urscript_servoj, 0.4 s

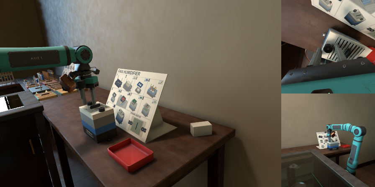R joints -14 -16 110 0 86 152, 478 102 151, 0 0 -100, 66 -75 0, 42. Camera 250 -765 407, 50 82 -27, 84 -54 -10
servoj([-0.2401, -0.2819, 1.9136, -0.0004, 1.5093, 2.6612])
rq_move(157)

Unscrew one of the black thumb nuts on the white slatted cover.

servoj([-0.2402, -0.2823, 1.9158, -0.0004, 1.5070, 2.6614])
rq_move(250)
